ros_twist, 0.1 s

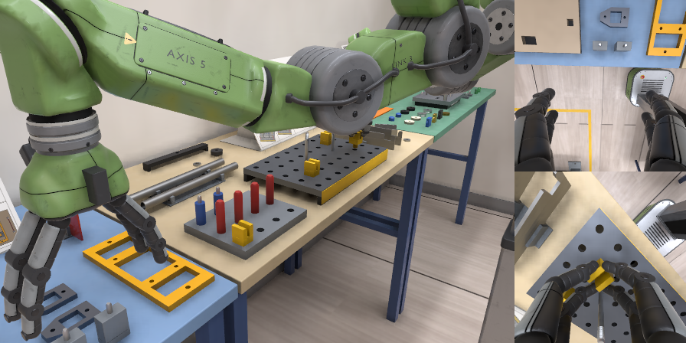R 410 -367 958, 0 0 -100, -71 70 0, 3, tips 19 -9 146, 18 10 146, -18 9 146, -18 -10 146. L 255 585 1053, 0 0 -100, 0 -100 0, 126, tips 18 74 147, 18 -74 147, -18 -74 147, -18 74 147. Base. Camera -111 759 1322, 58 -72 -38, -78 -63 -1

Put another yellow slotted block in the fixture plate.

right_twist: {linear: {x: -0.001, y: 0.004, z: -0.038}, angular: {x: 0.00, y: 0.00, z: 0.12}}
right_gripper: {position: 0.000}
right_thumb: {thumb_x: 0.000, thumb_y: 0.000, thumb_z: 0.000}
right_index: {index_x: 0.000, index_y: 0.000, index_z: 0.000}
right_middle: {middle_x: 0.000, middle_y: 0.000, middle_z: 0.000}
right_ring: {ring_x: 0.000, ring_y: 0.000, ring_z: 0.000}
left_twist: {linear: {x: 0.000, y: 0.000, z: 0.000}, angular: {x: 0.00, y: 0.00, z: 0.00}}
left_gripper: {position: 0.126}
left_thumb: {thumb_x: 0.000, thumb_y: 0.000, thumb_z: 0.000}
left_index: {index_x: 0.000, index_y: 0.000, index_z: 0.000}
left_middle: {middle_x: 0.000, middle_y: 0.000, middle_z: 0.000}
left_ring: {ring_x: 0.000, ring_y: 0.000, ring_z: 0.000}
cmd_vel: {linear: {x: 0.000, y: 0.000}, angular: {z: 0.00}}
